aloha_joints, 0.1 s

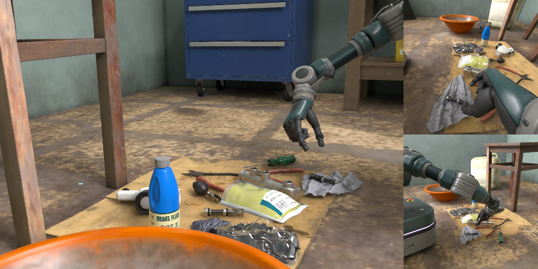R joints 54 64 -87 78 138 -55 -57, 438 -253 109, -41 34 -84, 64 77 0, 33, tips 15 14 125, 15 80 125, 6 44 74, -10 40 66, -21 39 59. Torso joints 34. Camera 494 936 424, 21 -95 -24, -98 -21 -2
[0.946, 1.123, -1.516, 1.361, 2.400, -0.959, -0.988, 0.34, 0.015, 0.014, 0.125, 0.015, 0.080, 0.125, 0.006, 0.044, 0.074, -0.010, 0.040, 0.066, -0.021, 0.039, 0.059, 0.034]

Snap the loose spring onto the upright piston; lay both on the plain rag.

[1.009, 1.148, -1.539, 1.385, 2.403, -0.987, -0.953, 0.35, 0.015, 0.014, 0.125, 0.015, 0.080, 0.125, 0.006, 0.044, 0.074, -0.010, 0.040, 0.066, -0.021, 0.039, 0.060, 0.033]
